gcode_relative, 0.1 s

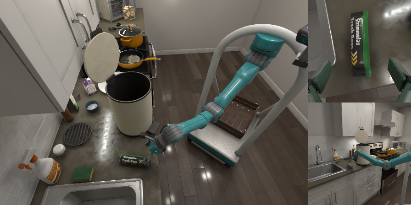R 1154 -213 1014, 42 -43 -80, -83 -54 -15, 96. Camera 1394 73 1831, -50 -44 -74, -65 76 -1

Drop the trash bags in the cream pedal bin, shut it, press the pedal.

G91 G1 X4.0 Y-4.2 Z-6.1
